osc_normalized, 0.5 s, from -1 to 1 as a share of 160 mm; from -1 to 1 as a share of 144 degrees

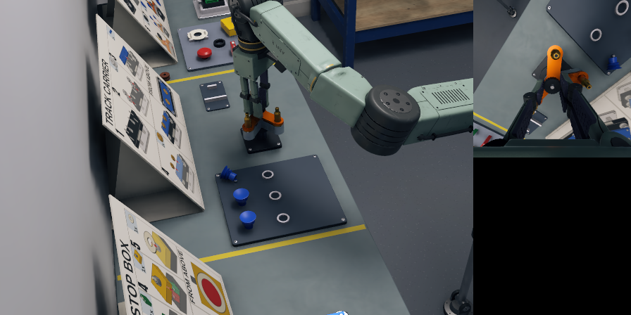R 710 -190 94, 0 0 -100, 76 65 0, 28. Camera 929 915 923, -11 -75 -66, -97 21 -8

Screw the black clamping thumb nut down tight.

[-0.005, 0.003, 0.000, 0.001, 0.001, 0.048, 0.28]
